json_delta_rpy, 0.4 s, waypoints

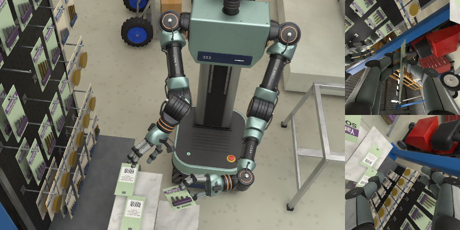R 669 -261 602, 42 -46 -78, 58 -52 63, 76, tips 0 -47 146, 12 46 147, -12 46 147. L 679 -108 462, 34 -94 7, 55 14 -82, 0, tips 0 6 145, 12 -8 146, -12 -7 146. Camera 1422 -76 1741, -65 -7 -76, -13 99 2

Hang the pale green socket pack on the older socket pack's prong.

{"right": {"position": {"x": 43.8, "y": 74.0, "z": -10.2}, "rotation": {"roll": 25.4, "pitch": -6.1, "yaw": -3.7}, "grip": 0.61, "thumb": {"thumb_x": 0.0, "thumb_y": 0.5, "thumb_z": -0.1}, "index": {"index_x": 0.0, "index_y": 0.7, "index_z": 0.0}, "middle": {"middle_x": 0.0, "middle_y": 0.6, "middle_z": 0.0}}, "left": {"position": {"x": -0.1, "y": -0.2, "z": 0.1}, "rotation": {"roll": 0.0, "pitch": -0.1, "yaw": 0.0}, "thumb": {"thumb_x": 0.0, "thumb_y": -17.2, "thumb_z": -9.2}, "index": {"index_x": 0.0, "index_y": 17.8, "index_z": -9.8}, "middle": {"middle_x": 0.0, "middle_y": 15.7, "middle_z": -7.7}}}
